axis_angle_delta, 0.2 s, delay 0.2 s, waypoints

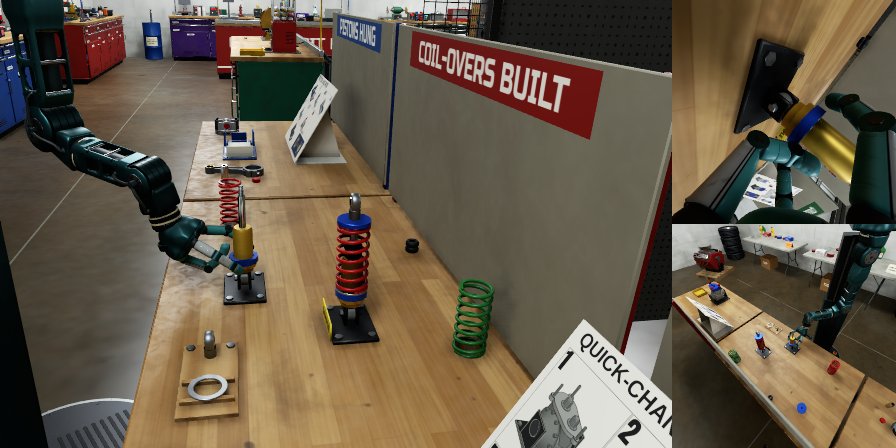R 287 -332 55, 64 -54 -55, 43 -35 83, 71, tips 0 30 107, 54 31 153, -35 20 151. Base. Camera -209 -1233 566, 60 71 -38, 77 -64 3

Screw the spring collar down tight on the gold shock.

position: 0.6 0.7 -0.1; rotation: 0.56 0.00 -0.83 0.3; gripper: 7.0; thumb: 0.0 -0.1 0.1; index: -0.2 -0.1 0.0; middle: -0.1 0.0 0.0
base: 0.0 0.0 0.0
